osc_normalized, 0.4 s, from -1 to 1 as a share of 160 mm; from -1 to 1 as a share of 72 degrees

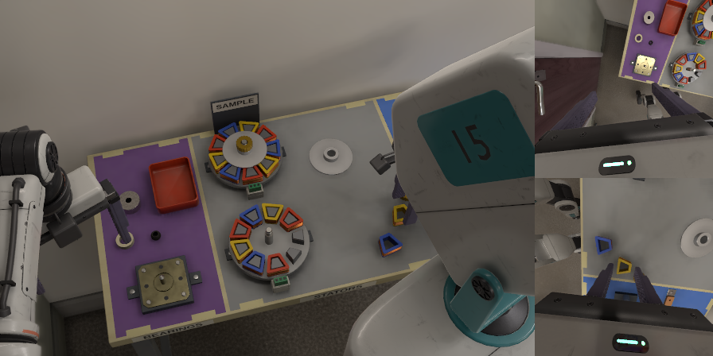R 355 -222 47, 0 0 -100, 93 -36 0, 49. L 480 340 284, 0 0 -100, 0 -100 0, 128. Camera -10 344 1140, 44 -30 -85, -57 -82 -1

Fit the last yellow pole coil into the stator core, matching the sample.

[-0.001, -0.007, -0.101, 0.000, 0.000, 0.000, 0.23, 0.000, 0.000, 0.000, 0.000, 0.000, 0.000, -1.00]
